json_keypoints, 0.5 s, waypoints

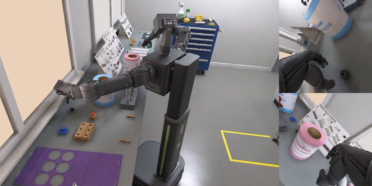R 503 -479 1047, 0 0 -100, 77 64 0, 20, tips 14 16 91, 14 61 91, 5 36 62, -9 33 56, -18 33 50. L 531 400 892, 23 6 -97, -26 97 0, 42, tips 13 -12 104, 19 -67 105, 5 -66 105, -8 -34 56, -18 -33 50. Base. Camera -514 1070 1735, 48 -69 -55, -80 -59 5
{"right": {"points": [502.9, -479.5, 1166.6, 487.5, -492.3, 1046.6, 518.1, -466.7, 1046.6], "thumb": [13.8, 16.4, 90.5], "index": [13.9, 61.4, 91.3], "middle": [5.4, 36.5, 62.3], "ring": [-8.6, 33.4, 55.6], "little": [-18.2, 32.9, 49.8]}, "left": {"points": [503.7, 393.4, 1008.1, 523.4, 430.3, 891.4, 539.3, 370.2, 891.7], "thumb": [12.9, -11.8, 104.0], "index": [19.4, -66.8, 105.0], "middle": [4.9, -66.3, 104.7], "ring": [-8.4, -33.9, 55.8], "little": [-17.9, -33.0, 50.2]}, "base": [0.0, 0.0, 0.000]}

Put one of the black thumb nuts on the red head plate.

{"right": {"points": [502.7, -479.8, 1166.5, 487.2, -492.6, 1046.5, 518.2, -466.6, 1046.5], "thumb": [13.4, 15.7, 90.4], "index": [13.5, 61.5, 91.0], "middle": [5.4, 36.5, 61.8], "ring": [-8.7, 34.0, 54.8], "little": [-18.0, 32.9, 49.8]}, "left": {"points": [501.4, 391.0, 931.3, 521.6, 428.5, 814.8, 537.7, 368.1, 814.9], "thumb": [13.0, -11.6, 104.0], "index": [19.4, -67.0, 105.0], "middle": [4.9, -66.4, 104.7], "ring": [-8.4, -33.9, 55.9], "little": [-17.7, -33.0, 50.2]}, "base": [-0.1, 0.0, 0.000]}
